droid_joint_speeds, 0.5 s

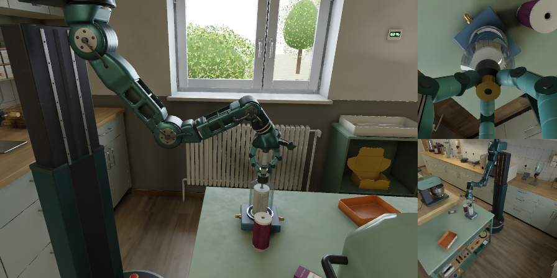R joints -21 30 85 11 -77 165, 559 211 221, 0 1 -100, -79 -62 -1, 26, tips 0 -20 151, 18 11 151, -19 11 152. Torso joints 812. Base. Camera 680 -601 640, -35 87 -35, 93 38 0

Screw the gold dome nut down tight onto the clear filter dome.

[0.17, 0.28, -0.52, 0.90, -0.59, -1.69, 0.82, 0.000, -0.004, -0.001, 0.002, 0.003, 0.001, -0.002, 0.003, 0.001, 0.000, 0.000, 0.000, 0.000]
